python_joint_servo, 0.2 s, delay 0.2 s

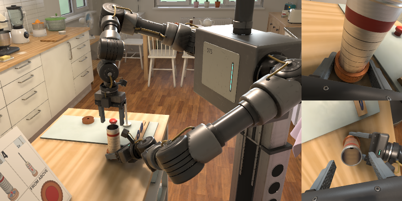R joints 111 24 -115 111 -69 12 126, 489 -178 163, -1 0 -100, -76 65 0, 72. L joints 67 4 -121 92 17 -34 -103, 490 -178 17, 45 -79 -42, -87 -50 0, 65. Torso joints 784. Base. Camera 705 816 696, -33 -85 -41, -93 37 -2
right.servo_j([1.935, 0.416, -2.002, 1.940, -1.198, 0.216, 2.197])
right.gripper.move(0.072)
left.servo_j([1.170, 0.068, -2.108, 1.605, 0.294, -0.590, -1.804])
left.gripper.move(0.065)
torso.move(0.784)
base.move(0.000, 0.000, 0.000)

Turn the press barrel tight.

right.servo_j([1.936, 0.411, -1.999, 1.943, -1.197, 0.209, 2.196])
left.servo_j([1.170, 0.072, -2.107, 1.615, 0.297, -0.601, -1.806])
left.gripper.move(0.055)
